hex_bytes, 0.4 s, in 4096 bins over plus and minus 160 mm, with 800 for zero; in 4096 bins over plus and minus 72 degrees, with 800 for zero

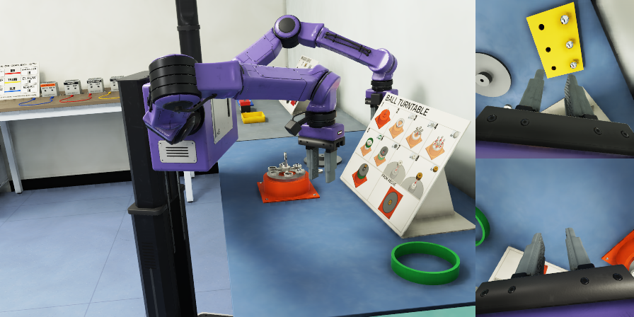R 171 373 1032, 0 100 0, -74 0 67, 34. L 457 395 1542, 0 100 0, 74 0 -67, 33. Base. Camera 1385, -2 30 96, 100 7 0

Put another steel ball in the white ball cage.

800800800800800800A2F9228ECAD77FF800702ACD800800800
